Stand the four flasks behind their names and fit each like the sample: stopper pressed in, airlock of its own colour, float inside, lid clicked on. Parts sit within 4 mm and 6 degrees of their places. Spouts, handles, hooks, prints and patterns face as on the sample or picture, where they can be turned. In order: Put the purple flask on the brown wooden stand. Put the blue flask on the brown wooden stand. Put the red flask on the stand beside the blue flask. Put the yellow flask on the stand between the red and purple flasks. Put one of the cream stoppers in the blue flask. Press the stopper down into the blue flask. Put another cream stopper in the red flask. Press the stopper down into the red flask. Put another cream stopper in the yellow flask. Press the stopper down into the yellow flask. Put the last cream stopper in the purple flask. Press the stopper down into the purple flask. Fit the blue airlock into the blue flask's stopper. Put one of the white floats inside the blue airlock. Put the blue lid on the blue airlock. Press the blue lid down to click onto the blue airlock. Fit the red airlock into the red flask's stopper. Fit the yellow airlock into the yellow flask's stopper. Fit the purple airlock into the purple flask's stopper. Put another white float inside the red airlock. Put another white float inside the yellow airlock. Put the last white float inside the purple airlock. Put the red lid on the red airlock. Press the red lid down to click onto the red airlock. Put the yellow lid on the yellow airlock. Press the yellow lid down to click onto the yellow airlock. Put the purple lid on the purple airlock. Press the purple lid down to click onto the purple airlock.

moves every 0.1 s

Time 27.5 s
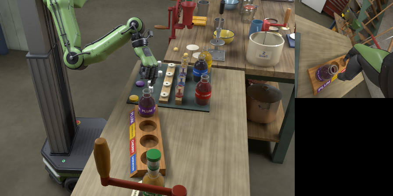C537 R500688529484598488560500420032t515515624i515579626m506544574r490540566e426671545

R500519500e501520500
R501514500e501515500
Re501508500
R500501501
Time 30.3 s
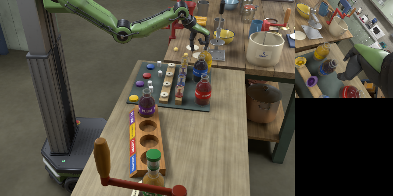C537 R565688603502599489597501525032t515515624i515579626m506544574r490540566e472664598

R518513521501496499500
R509513511
R503508503
R500503500500500500500
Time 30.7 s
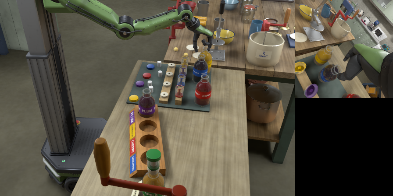C537 R569693607503599490596500527032t515515624i515579626m506544574r490540566e474661600

hold
hold
R500510500
R499520499
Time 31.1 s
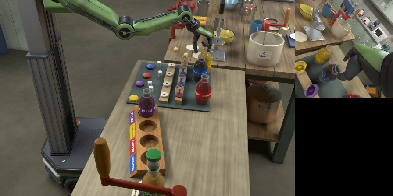C537 R569696608503599490596500527032t515515624i515579626m506544574r490540566e474661600

R499523498500501500500
R500520499t500504500i500495500
R500513500t500505500
R500507500t500505500i500494500
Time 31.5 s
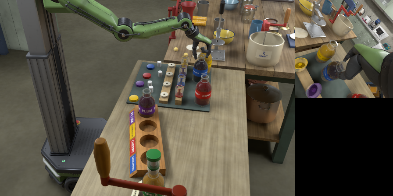C537 R569703607503599490596500526026t515518624i515575626m506544574r490540566e472663600

R500502500t500504500i500493500
Rt500504500i500493500
Rt500504500i500493500
Rt499504500i500498499
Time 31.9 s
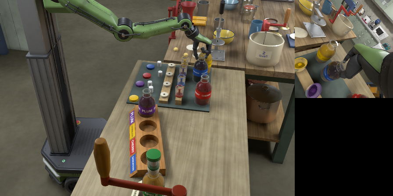C537 R569703607503599490596500526020t515522625i515571626m506544574r490540566e472663600

Rt499500500i500496499
Rt500507498i501488497m500500499r500500499
Rt502514496i503480495m500500497r500500497
Rt502520494i504476493
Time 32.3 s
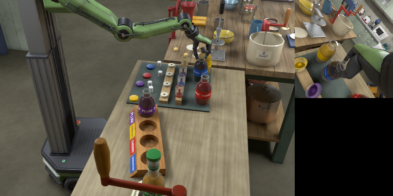C537 R569703607503599490596500526018t515523624i515569625m506544572r490540564e472663600

Rt502520495m500500497r500500497
R500494500i503478493m500500497r500500497
R499485500m500500497
R499472499i503479494m500500497r500500497
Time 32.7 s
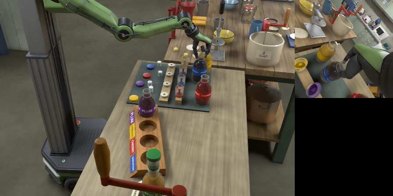C537 R568700607502599490596501526018t516523624i515568625m506544569r490540561e472663600

R498459497
R494450493500502500500m500500497r500501497
R488449488501504500500
R482455480501507500500m500500497r500501498
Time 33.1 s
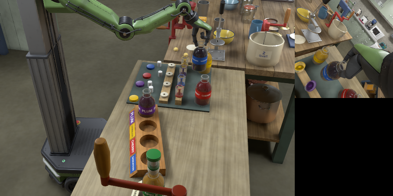C537 R565681603503600491597500523018t516523624i516568626m506544565r490541557e474661599

R475464473501509500500
R470472466502513501500
R467479462502515501500m500501498r500501499
R467485460502517501500
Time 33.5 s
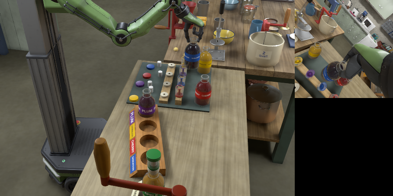C537 R554672591501600493600500506018t516523624i516568626m506544564r490542556e471665592

R468488459502518500500
R471491459502519500500
R474493459502520500500
R477495460502520500500
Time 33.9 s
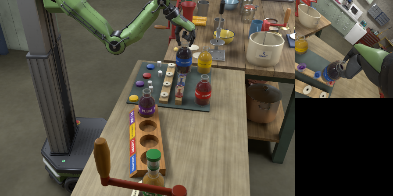C537 R541668572499600496597500475019t516523624i516568626m506545562r490543556e465670580

R479497461501520500500
R481498462501519500500
R483499462501519500500
R484499463501519499500
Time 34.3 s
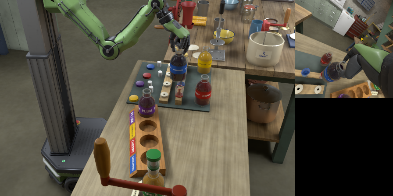C537 R534669556499600499586500449019t516523624i516568626m506545562r490543556e460670568

R485500463501519499500
R485501463501519499500
R486501464501519499500
R486500464501519499500
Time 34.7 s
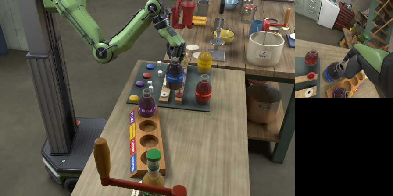C537 R529670541501600501568500427019t516523624i516568626m506545562r490543556e455669557

R486500464501520499500
R486501465501519499500
R486501465500519499500
R486500465500519499500
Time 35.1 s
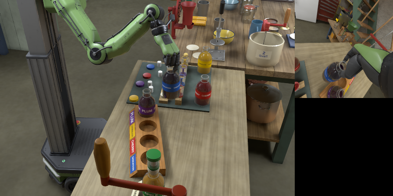C537 R523671525502600501545500411019t516523624i516568626m506545562r490543556e451666548

R486500465500519498500
R485500465500519498500t503521495r500501500
R485500465500520499500
R485500464500520499500
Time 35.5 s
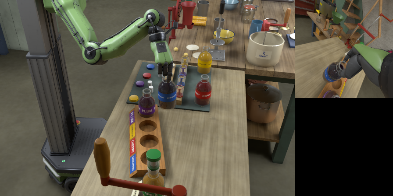C537 R518672510505600501518501402019t517523624i516568626m506545562r490543556e448663541

R485501463500519498500
R485501461499519498500
R484501460500519498500
R483501457499519498500
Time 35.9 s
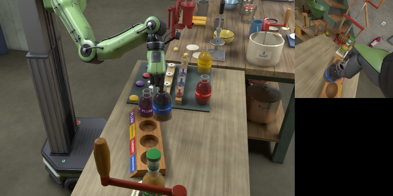C537 R512674493507600500489501401019t517523625i516568626m506545562r490543556e446658535

R481501455499519498500
R481503454499517498500
R481507454499515498500
R483514458499511498500t501520494
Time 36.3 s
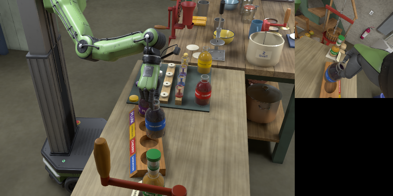C537 R505678473510599497466501406018t517523625i516568626m506545562r490544556e445651530

R485519464499508498500
R489522473
R492521482499502499500
R496518491
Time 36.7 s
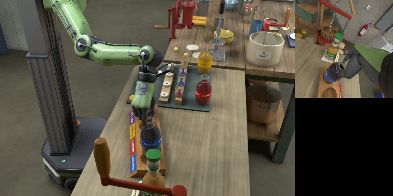C537 R501688461511599496460501408018t517523624i516568626m506545562r490544556e444649528

R498512497
R500507500499499500500
R500503501
R500501502
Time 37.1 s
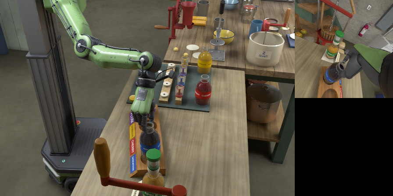C537 R501692461511599496461500408018t517523624i516568626m506545562r490544556e444650529

R500500501
hold
hold
hold
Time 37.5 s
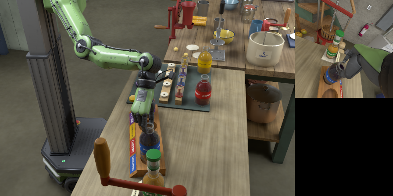C537 R501692461511599496461500408018t517523624i516568626m506545562r490544556e444650529

hold
hold
R500495502
hold
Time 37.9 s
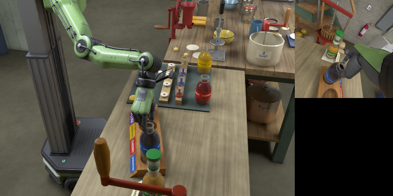C537 R501692461511599496461500408018t517523624i516568626m506545562r490544556e444650529

hold
hold
R500498501
R499499501
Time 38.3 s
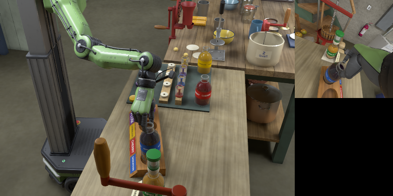C537 R501692461511599495461500408018t517523624i516568626m506545562r490544556e444650529

R499500502500501499500
R499500502
hold
R499500501500500500500t500520494
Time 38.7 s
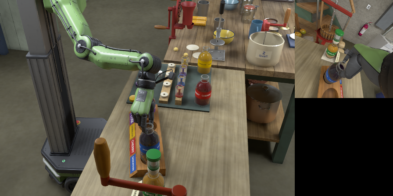C537 R501693461511599495460500409018t517523624i516568626m506545562r490544556e443651529

R499505501
R500510501500499500500
R502510500500496500500
R505507499500493501500
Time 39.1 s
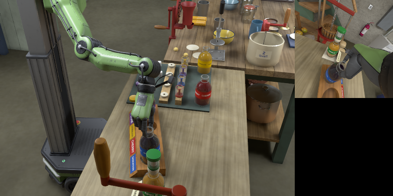C537 R501698461511599496463500407019t516523624i516568626m506545562r490544556e443652530

R506505498500491501500
R506504498500491501500
R503503499
R501500501500498500500
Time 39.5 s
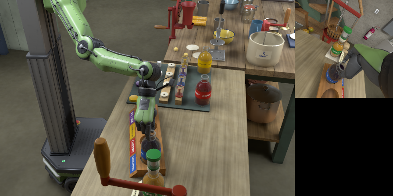C537 R503701460509600497472500404019t515523624i516568626m506545562r490544556e445652530

hold
R500497501
hold
Rt503520495
hold
R501499500500499500500
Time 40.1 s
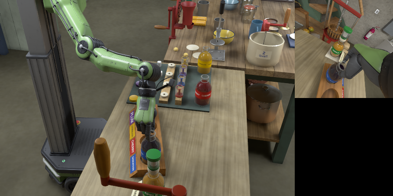C537 R503701460509600497472500404019t516523624i516568626m506545562r490544556e445652531

R502501499500498500500
R502502500500498500500
R501504500t501516496i501484495
Rt500505499i500495499
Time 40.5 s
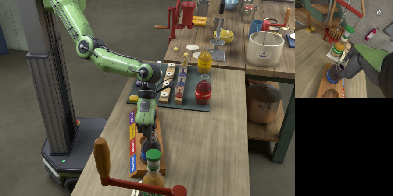C537 R503702460509600498475500403019t516523624i516568626m506545562r490544556e445652531

R500499501500500500500t500499500i500501500
Rt500498500i501502500
R501496500t500497500i501503500
R501484501500502500500t501496500i501504500
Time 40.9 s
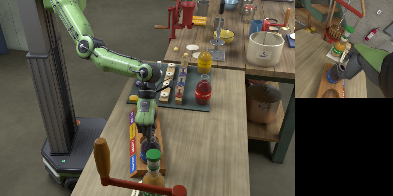C537 R503702460509600498475500403022t516521624i516571626m506545562r490544556e445652531

R502471505t500492500i500509500m500499505r500498504
R511468518500497501500t499495500i499507500m500499506r500497506
R520474532501491502500m500500506r500497507
R526486540501486503500t499500500m500500506r500499506
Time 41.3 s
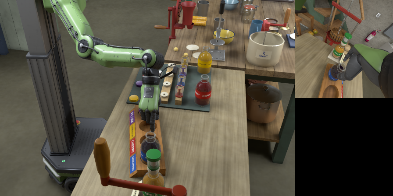C537 R508690467508600498479500402032t515514624i515579626m506544568r490540562e446652531

R527495541501482503500m500500506
R527500540500481503500
R525500537500481503500r500500501
R524500536500481503500
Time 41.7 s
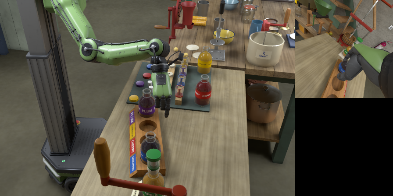C537 R518689484504600500506500400032t515514624i515579626m506544574r490540565e447657536

R525499535500481502500r500500501
R525499534500481502500
R524499534500481502500
R523499534499481502500
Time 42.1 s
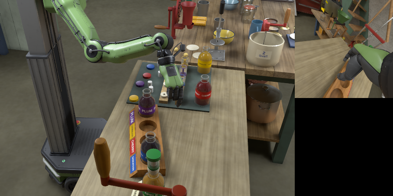C537 R528688499500600500533500406032t515514624i515579626m506544574r490540566e450661542

R523500534499481502500
R523500534499481502500
R523500534499481502500
R523499535499481502500
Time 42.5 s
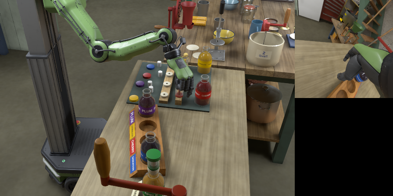C537 R537688513497600498558500419032t515514624i515579626m506544574r490540566e455664549

R524499535499481502500
R524499536498481501500
R524500537498481501500
R524499537498481501500
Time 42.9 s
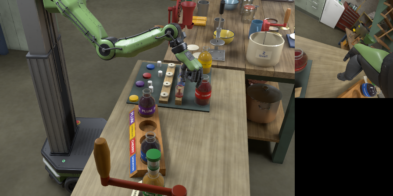C537 R546688528496600494579500438032t515514624i515579626m506544574r490540566e460665557

R524499538498481502500
R525500539498481502500
R525500540498481501500
R526500541498481501500
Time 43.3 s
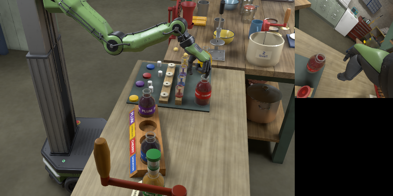C537 R557688544496599490593500463032t515514624i515579626m506544574r490540566e467663567

R525501540498482501500
R521506533498485500500
R515512525498489500500
R508512513
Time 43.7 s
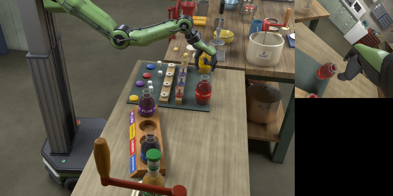C537 R565691557497599486599500484032t515514624i515579626m506544574r490540566e472660575

R503508505
R501504501500500499500
hold
hold
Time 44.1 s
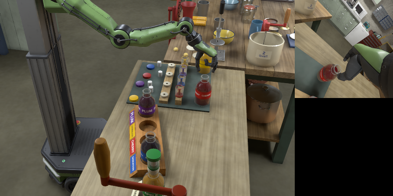C537 R566693559498599486599500486032t515514624i515579626m506544574r490540566e472661576

hold
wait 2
R499500500
R499501499
hold
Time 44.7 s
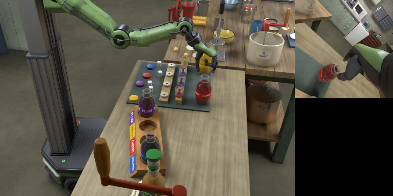C537 R566693559498599486599500486032t515514624i515579626m506544574r490540566e472661576

hold
R500501500
hold
R500502500
R500509500
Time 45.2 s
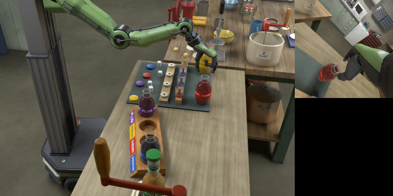C537 R566693558498599486599500486032t515514624i515579626m506544574r490540566e472661576

R500517500
R500521500
R500519500t500504500i500495499
R500513500500500500500t500505500i500494499
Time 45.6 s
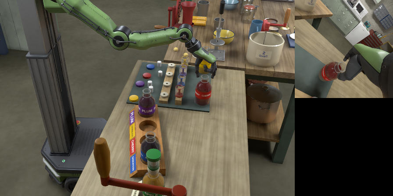C537 R566701558498599486599500486031t515515624i515578626m506544574r490540566e471662576

R500507500t500505500i500494500
Rt500504500i500496500
Rt500504500i500496500
R500500500t500504500i500495500
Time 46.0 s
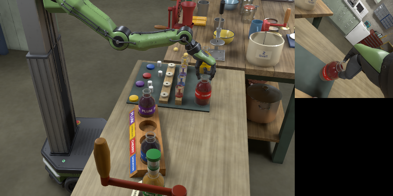C537 R566703558498599486599500486022t515521624i515572625m506544574r490540566e471663576

R500501500t500504500
Rt500502500i500497500
Rt500510498i501490498m500500498r500500498
Rt501517496i502482495m500500497r500500497
Rt502519495i503479494m500500497
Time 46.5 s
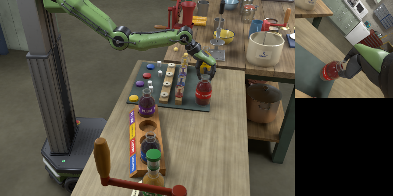C537 R566703558498599486599500486019t515524624i515571626m507544573r490540565e471663576

R499499500t501520495i503478494m500500497r500500497
R498494499500501500500m500500497r500500497
R496488497500502500500t501516496i503481495m500500497
R493480492501504500500t501515497i502484496m500500497r500500497
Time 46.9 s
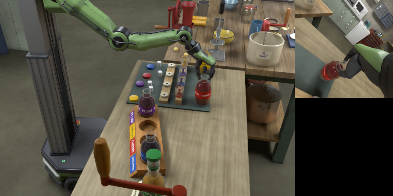C537 R565702557497599486599500485018t515524624i515569625m507544568r490540561e470663576

R489473487501507499500t501517496i502482495m500500497
R482473481502511499500t502519495i503480494m500500497r500501497
R477475476502514499500t501521494m500500497
R473482471502516499500r500501498
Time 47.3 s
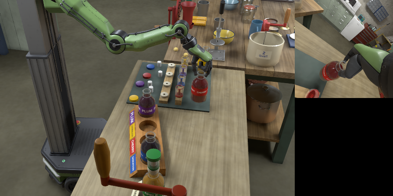C537 R559693550497599489595500470018t515524625i515569626m507544565r490541558e467665571

R471489469502517499500m500501498r500501498
R471495469503518499500
R472495469503519499500
R473495470502519499500
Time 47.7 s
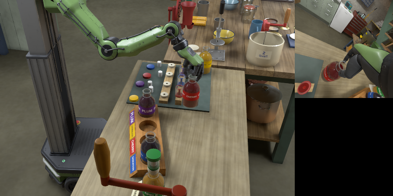C537 R547690537496600494584500446018t515524624i516569626m507545563r490542556e459668562

R473495471502518499500
R473496473502518499500
R474496474502518498500
R475496474501519498500
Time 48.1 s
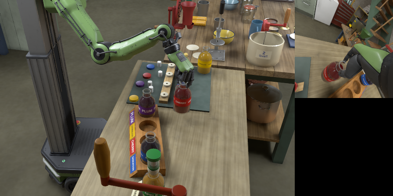C537 R537690526497600497569500428018t515524624i516569626m507545563r490542556e453669553

R476495474501519498500
R476496476501518499500t503520495r500501500
R477495477501518499500
R478496478501519498500
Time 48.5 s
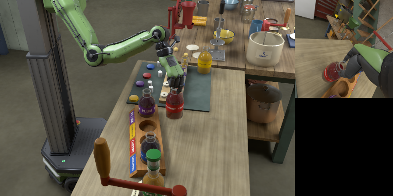C537 R527689514500600500544500410018t515524624i516569626m507545563r490543556e447668546

R478496478501519498500
R478496478500518498500
R479496479500518498500
R479496480500518498500
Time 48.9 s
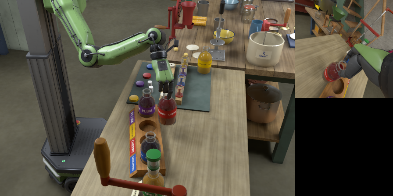C537 R519688506503600500521500402018t515524625i516569626m507545563r490543556e443666541

R480496481500519499500
R480496481500519498500
R481495481500519498500
R481496482500518499500
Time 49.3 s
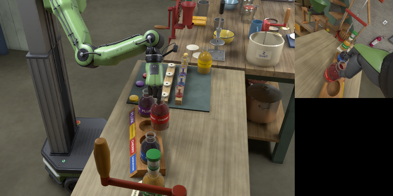C537 R510688496506600500490500401018t515524625i516569626m507545563r490543556e441663537

R481496482499518498500
R482498483499518498500
R482500484499517499500
R485502486500515499500
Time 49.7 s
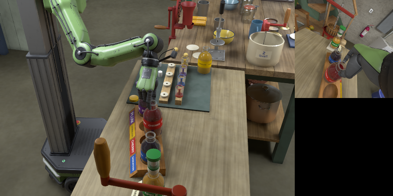C537 R503688488508600497465500407018t515524625i516569626m507545563r490543556e440660534

R488504489499512499500
R492503493499508499500
R494502496499505500500
R497501499
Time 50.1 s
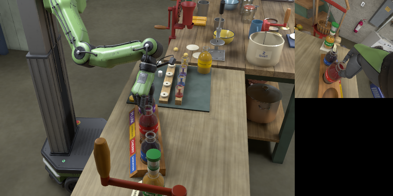C537 R500690484508600496452500412018t515524625i516569626m507545563r490543556e439660533

R499502501
R500502501500500500500
R500500501
R500498501
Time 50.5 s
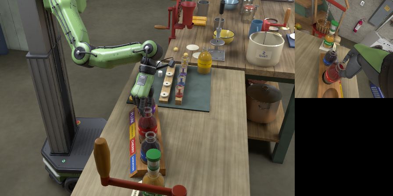C537 R499692484508600496452500412018t515524625i516569626m507545563r490543556e439660533

hold
hold
hold
hold
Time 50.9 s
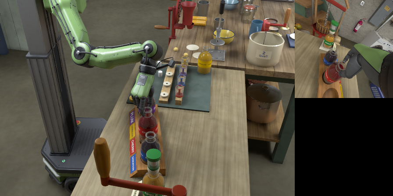C537 R499692484508600496452500412018t515524625i516569626m507545563r490543556e439660533

R500496502t503520495
hold
hold
hold
